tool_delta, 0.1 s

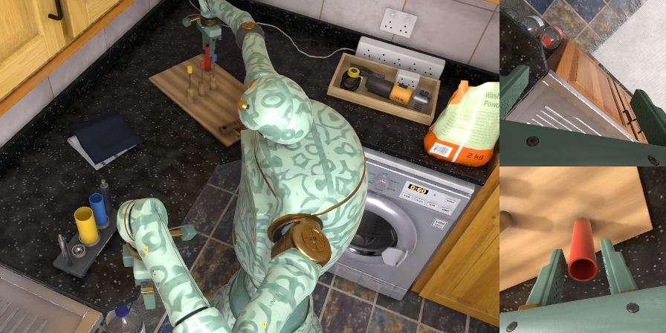R -56 1150 1610, 1 100 1, -51 0 86, 38. L -126 960 524, 0 100 0, 15 0 -99, 110. Base. Camera 1256, 7 75 66, 100 -9 0

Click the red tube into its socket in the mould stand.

R500500500500500500462 L500500500 B500500500
